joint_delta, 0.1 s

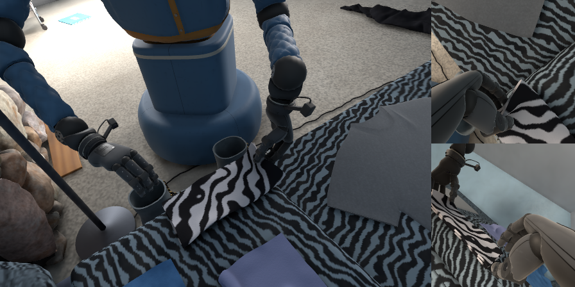R joints 74 15 -98 63 -149 -17 -158, 618 82 358, 21 55 -81, 29 76 59, 31, tips 17 23 123, 26 70 125, 6 70 124, -15 70 121. L joints 9 13 14 108 27 -85 126, 486 337 326, 54 -55 -64, 45 -46 77, 19, tips 17 -29 124, 25 -63 125, 6 -65 124, -14 -63 121. Torso joints 16. Camera 923 374 826, -67 -24 -70, -22 97 -12

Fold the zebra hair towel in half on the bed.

R500500500500500500500501t500499500i500500500m500500500r500500500 L499500501495501505497491t500495500i499506500m500504500r500505500
